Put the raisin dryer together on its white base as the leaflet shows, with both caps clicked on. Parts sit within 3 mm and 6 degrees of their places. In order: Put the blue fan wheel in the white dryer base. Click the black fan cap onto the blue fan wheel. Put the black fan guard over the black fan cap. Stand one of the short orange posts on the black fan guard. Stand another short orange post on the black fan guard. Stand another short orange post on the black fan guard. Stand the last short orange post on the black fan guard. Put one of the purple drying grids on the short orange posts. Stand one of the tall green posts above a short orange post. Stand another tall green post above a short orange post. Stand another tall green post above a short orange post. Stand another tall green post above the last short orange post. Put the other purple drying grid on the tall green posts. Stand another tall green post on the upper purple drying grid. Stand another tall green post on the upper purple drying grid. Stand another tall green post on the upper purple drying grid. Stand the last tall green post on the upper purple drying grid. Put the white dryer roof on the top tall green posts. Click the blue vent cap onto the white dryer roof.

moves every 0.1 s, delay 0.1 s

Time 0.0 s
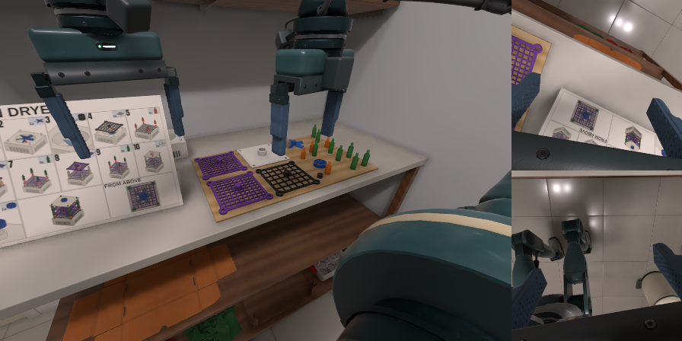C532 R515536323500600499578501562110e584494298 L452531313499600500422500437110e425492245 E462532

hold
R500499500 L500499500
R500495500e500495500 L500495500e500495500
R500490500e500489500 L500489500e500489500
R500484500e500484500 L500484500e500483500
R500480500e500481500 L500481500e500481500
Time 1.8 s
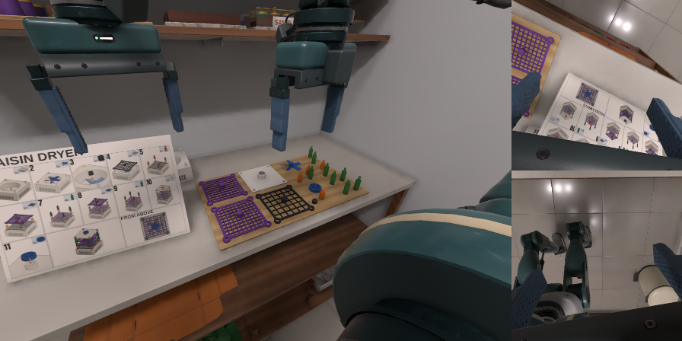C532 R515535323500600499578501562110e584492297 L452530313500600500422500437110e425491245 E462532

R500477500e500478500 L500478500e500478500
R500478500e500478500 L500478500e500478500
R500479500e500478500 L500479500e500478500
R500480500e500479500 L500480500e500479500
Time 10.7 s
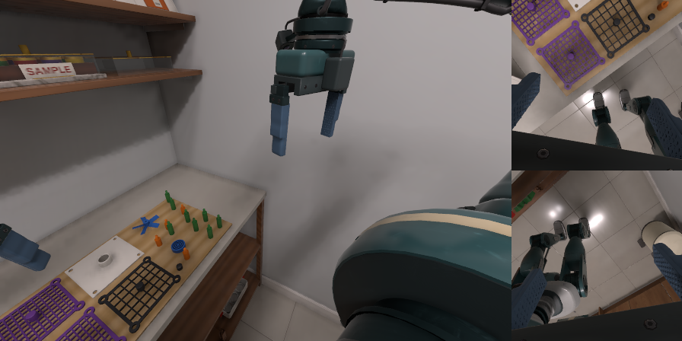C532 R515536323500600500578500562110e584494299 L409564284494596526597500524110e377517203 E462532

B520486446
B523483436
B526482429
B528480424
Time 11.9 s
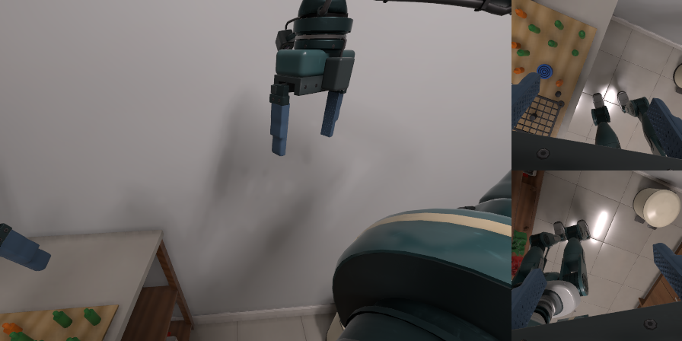C532 R515536323500600499578501562110e585494297 L408564283494597525597500524110e377517203 E462532

B505497486
L500500499
hold
hold
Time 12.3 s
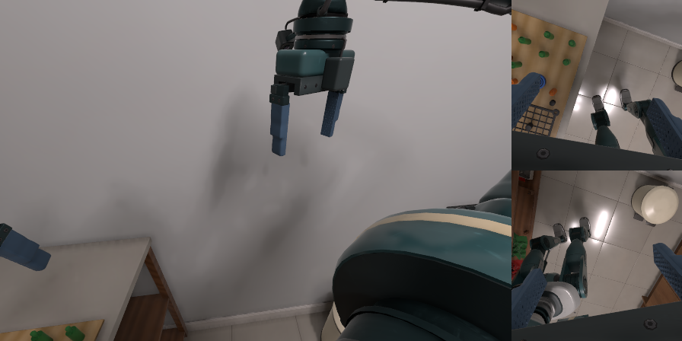C532 R515536323500600499578501562110e585494298 L409564283494596525597500524110e377517204 E462532

hold
hold
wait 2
E503500
E515501
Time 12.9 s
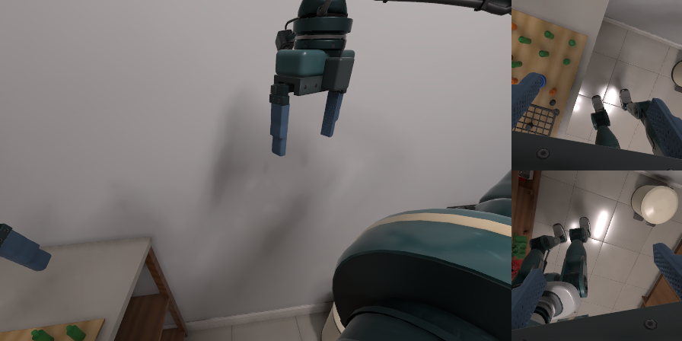C532 R515536323500600499578501562110e585494298 L409564283494596525597500524110e377517204 E462532

E537502
E565504
E594505
E621507
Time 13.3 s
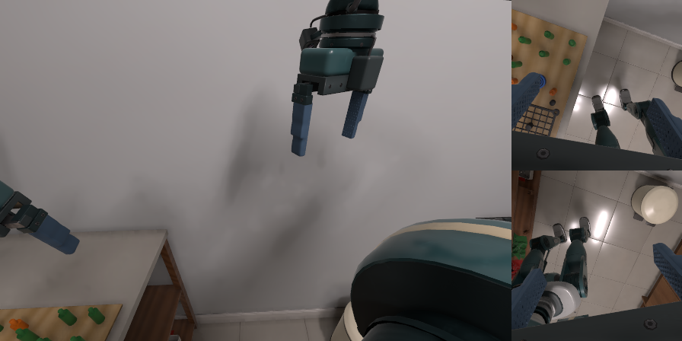C532 R531536319500600499587501548110e595494282 L419564297498596526600500507110e375516224 E471532

E643508
E661509
E672509
E677509
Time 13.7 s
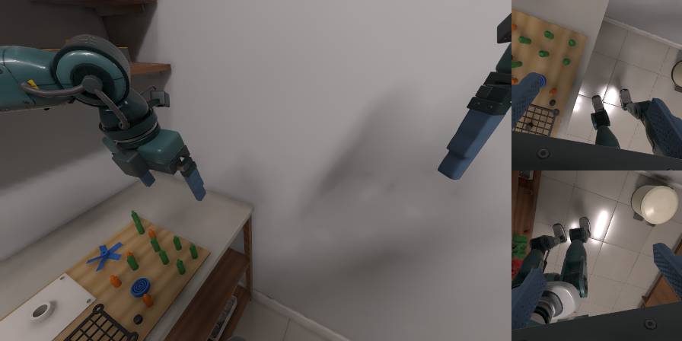C534 R577535283499600500600501491110e609493216 L473563328513596523587500450110e394516292 E506534

E675509
E667509
E653509
E634507
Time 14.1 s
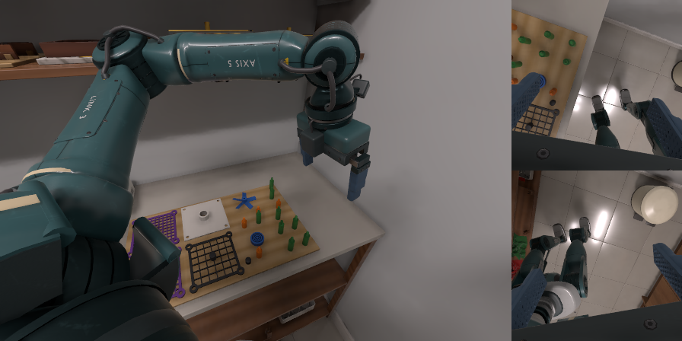C537 R594534214499600500568501427110e574492143 L547562317525596508531500405110e465515343 E548536

E609506
E580504
E550503
hold
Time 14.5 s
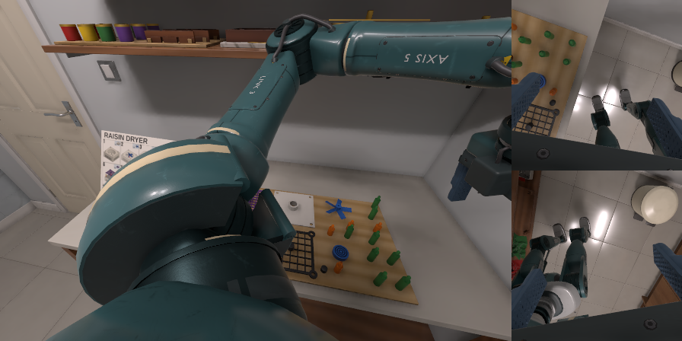C538 R578534172499600501528501404110e529491117 L582561286526596496486500401110e520514345 E574538

hold
hold
hold
hold
